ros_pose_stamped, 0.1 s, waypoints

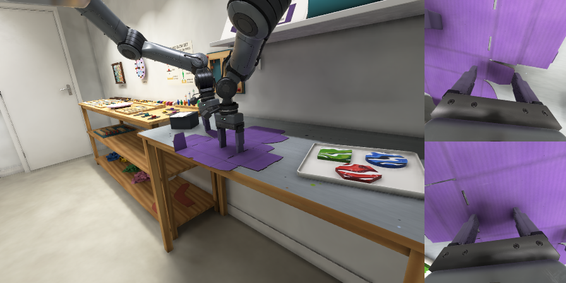R 410 -77 815, 0 0 -100, 1 100 0, 76. L 489 108 839, 0 -17 -99, 1 99 -17, 77. Base. Camera -108 -612 1083, 60 74 -31, 76 -65 -9
right_pose: {position: {x: 0.4095, y: -0.0766, z: 0.8149}, orientation: {x: -0.004, y: -1.000, z: 0.000, w: 0.000}}
right_gripper: {position: 0.0764}
left_pose: {position: {x: 0.4893, y: 0.1078, z: 0.8390}, orientation: {x: -0.005, y: -0.996, z: 0.086, w: 0.002}}
left_gripper: {position: 0.0771}
base: {forward: 0.0000, left: 0.0000, turn_left: 0.000}

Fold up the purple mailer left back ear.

right_pose: {position: {x: 0.4082, y: -0.0769, z: 0.8057}, orientation: {x: -0.003, y: -1.000, z: -0.003, w: -0.001}}
left_pose: {position: {x: 0.4913, y: 0.0808, z: 0.8692}, orientation: {x: -0.004, y: -0.982, z: 0.187, w: 0.000}}
left_gripper: {position: 0.0762}
base: {forward: -0.0003, left: -0.0001, turn_left: 0.000}
